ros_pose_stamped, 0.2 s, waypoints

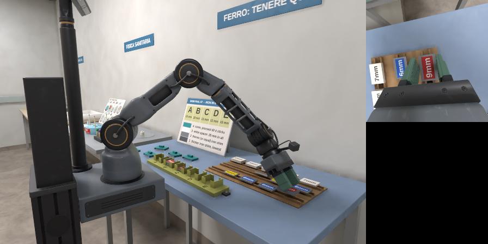R 507 -373 55, 7 -64 -77, -99 -11 0, 39. Base. Camera -182 -823 395, 52 84 -17, 85 -53 -2
pose: {position: {x: 0.5066, y: -0.3734, z: 0.0546}, orientation: {x: 0.701, y: -0.627, z: 0.254, w: 0.226}}
gripper: {position: 0.0393}
base: {forward: 0.0000, left: 0.0000, turn_left: 0.000}

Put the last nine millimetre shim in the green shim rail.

pose: {position: {x: 0.4807, y: -0.3367, z: 0.0734}, orientation: {x: 0.700, y: -0.627, z: 0.254, w: 0.227}}
gripper: {position: 0.0283}
